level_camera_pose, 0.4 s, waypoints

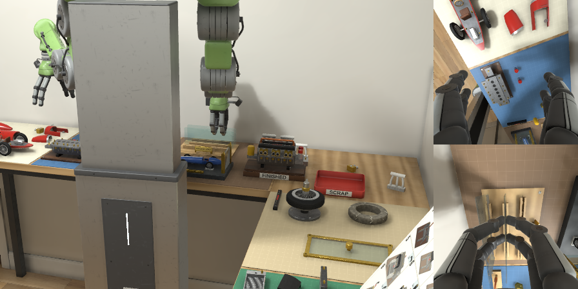R 12 658 2003, 1 100 0, -24 0 -97, 0, tips 18 -6 146, 18 6 146, -18 6 146, -18 -7 145. L -620 525 1999, 0 100 0, 59 0 81, 126, tips 18 74 147, 18 -74 147, -18 -74 147, -18 74 147. Base. Camera 733, 0 34 94, 100 0 0
R503665751501600500476500403000t500500500i500500500m500500500r500500500 L345631750500600500559500581126t500500500i500500500m500500500r500500500 B500500500

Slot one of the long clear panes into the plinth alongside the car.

R503660751501600500476500403000t500527483i500462473m500463474r500535476
